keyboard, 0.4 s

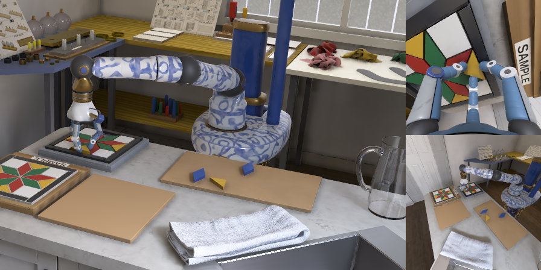R -322 746 1762, 0 100 0, -97 0 -26, 26, tips 0 -22 146, 18 10 147, -18 10 147. Base. Camera 789, 3 36 93, 100 -7 0

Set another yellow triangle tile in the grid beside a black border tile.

> f1 x2 thumb 0 -5 2 index 8 3 3 middle -6 3 3
